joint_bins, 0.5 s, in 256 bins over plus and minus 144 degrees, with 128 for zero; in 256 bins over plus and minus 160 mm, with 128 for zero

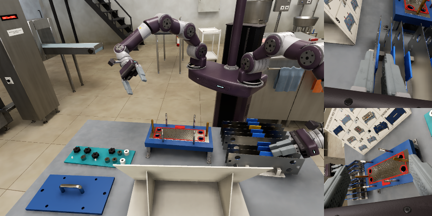R joints 11 36 22 64 -117 -71 -62, 595 -100 298, 21 81 -54, 46 -57 -68, 93. L joints 68 46 35 64 -128 -80 -149, 362 464 130, 56 -67 -49, -76 -65 1, 17. Torso joints 741. Base. Camera 1003 587 651, -54 -66 -52, -76 65 -4

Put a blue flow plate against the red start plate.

128 128 128 128 128 128 128 255 127 129 129 128 129 129 128 45 128 128 128 128
